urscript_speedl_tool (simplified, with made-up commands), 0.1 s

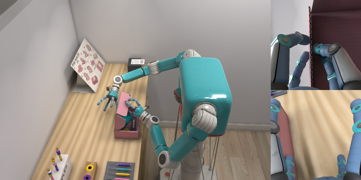R -253 1250 1315, -32 41 -86, -44 73 52, 126, tips 0 -73 123, 73 0 123, 0 73 123, -76 0 122. L -111 1160 1262, -75 -30 59, 14 80 59, 11, tips 0 0 120, 22 0 121, 0 -24 123, -12 0 124. Base. Camera 2196, -3 64 77, 100 5 0

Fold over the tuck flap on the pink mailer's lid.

right: speedl(in_tool([-0.002, -0.037, 0.002, 0.00, -0.02, -0.52]), a=5)
right: rq_move(0)
right: set_thumb([0.000, 0.000, 0.000])
right: set_index([0.000, 0.000, 0.000])
right: set_middle([0.000, 0.000, 0.000])
right: set_ring([0.000, 0.000, 0.000])
left: speedl(in_tool([0.009, 0.023, -0.024, -0.07, -0.07, -0.06]), a=5)
left: rq_move(169)
left: set_thumb([0.000, 0.122, 0.013])
left: set_index([0.132, 0.000, 0.011])
left: set_middle([0.000, -0.110, -0.002])
left: set_ring([-0.093, 0.000, 0.001])
set_base([0.000, 0.000, 0.00])
